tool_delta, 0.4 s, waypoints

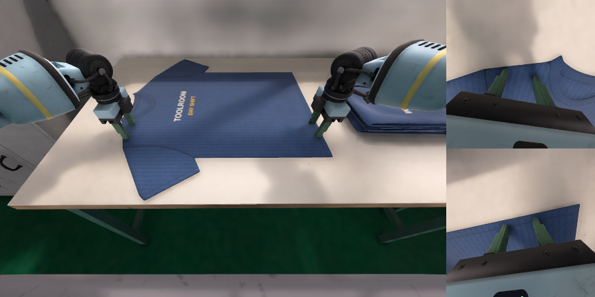R 311 411 413, 0 100 0, 1 0 -100, 49. L -316 412 406, 0 100 0, -1 0 100, 51. Base. Head 0 52. Camera 1227, 0 79 62, 100 0 0

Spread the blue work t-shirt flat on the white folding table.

R500500501 L500500501500500500496 B500500500
